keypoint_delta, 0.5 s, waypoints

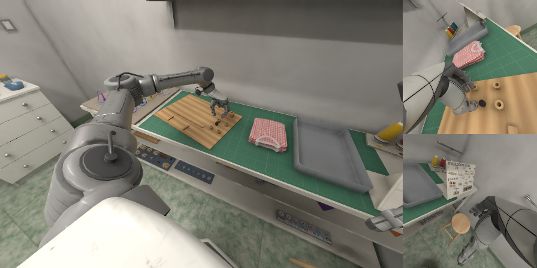R 311 223 47, 0 100 0, 99 0 -10, 104, tips 9 -10 133, 25 112 135, 7 113 135, -11 113 131. L 99 459 628, 0 100 0, -98 0 19, 30, tips 15 -28 134, 26 -73 135, 7 -74 136, -11 -44 71. Base. Camera 544, 0 70 71, 100 0 0

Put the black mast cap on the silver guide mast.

R500500500t500500500i500500500m500500500r500500500 L494547502496500501505500499t500499500i500501500m500501500r500501499 B500500500
